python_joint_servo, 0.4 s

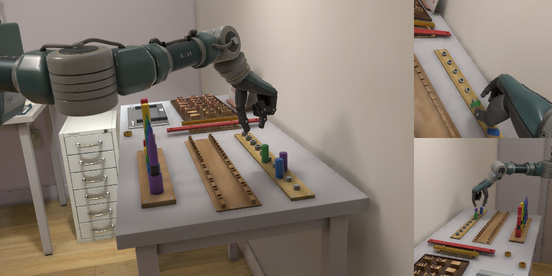R joints 86 32 -84 81 75 -58 19, 665 -34 904, 0 0 -100, 84 55 0, 16, tips 15 25 124, 15 69 126, 6 43 74, -10 40 66, -21 39 59. Torso joints 600. Base. Camera 526 -985 1177, 3 95 -30, 100 -5 -7
arm.servo_j([1.509, 0.559, -1.468, 1.418, 1.312, -1.017, 0.326])
arm.gripper.move(0.016)
arm.move_thumb(0.015, 0.025, 0.124)
arm.move_index(0.015, 0.069, 0.126)
arm.move_middle(0.006, 0.043, 0.074)
arm.move_ring(-0.010, 0.040, 0.066)
arm.move_little(-0.021, 0.039, 0.059)
torso.move(0.600)
base.move(0.000, 0.000, 0.000)

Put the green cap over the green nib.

arm.servo_j([1.473, 0.517, -1.461, 1.303, 1.319, -0.973, 0.244])
arm.move_ring(-0.010, 0.040, 0.065)
